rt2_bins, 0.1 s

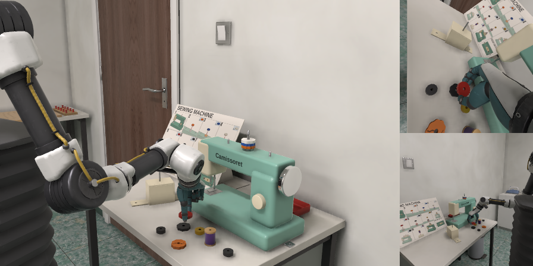R 453 -314 51, 0 0 -100, 88 47 0, 34, tips 16 20 124, 23 70 125, 7 69 125, -10 42 57, -21 41 52. Base. Camera -429 -879 559, 84 49 -24, 51 -86 1

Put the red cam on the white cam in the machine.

0 131 122 144 128 128 123 203 128 128 128 128 128 128 128 128 128 128 128 128 128 128 128 128 128 128
